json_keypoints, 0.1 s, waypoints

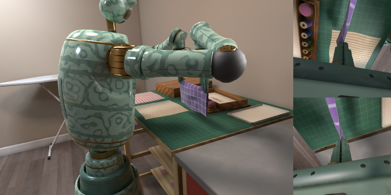R 418 -228 964, 4 -1 -100, 100 -8 4, 2. L 434 -9 962, 2 -1 -100, -100 9 -3, 2. Base. Camera -77 -908 1164, 32 91 -26, 93 -36 -8
{"right": {"points": [414.0, -226.3, 1083.6, 407.4, -227.1, 963.3, 429.2, -228.8, 964.1]}, "left": {"points": [431.1, -8.5, 1082.0, 423.2, -8.3, 961.8, 445.0, -10.2, 962.4]}, "base": [0.0, 0.0, 0.000]}

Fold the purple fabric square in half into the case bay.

{"right": {"points": [439.0, -168.5, 1089.4, 439.6, -169.8, 969.0, 459.7, -171.6, 970.8]}, "left": {"points": [458.5, 47.9, 1087.2, 458.3, 48.0, 966.8, 478.1, 45.9, 968.4]}, "base": [0.1, 0.0, -0.001]}
